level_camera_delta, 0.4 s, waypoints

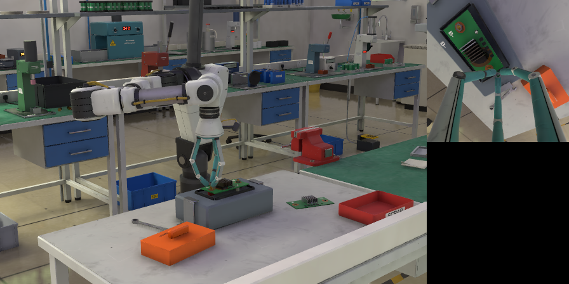R -14 544 1739, 1 100 1, -37 1 -93, 9, tips 0 -11 199, 10 6 199, -9 6 199. Base. Camera 671, 0 23 97, 100 1 0

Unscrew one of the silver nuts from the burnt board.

R497509455500600501491t500506498i493496498m506496498 B500500500
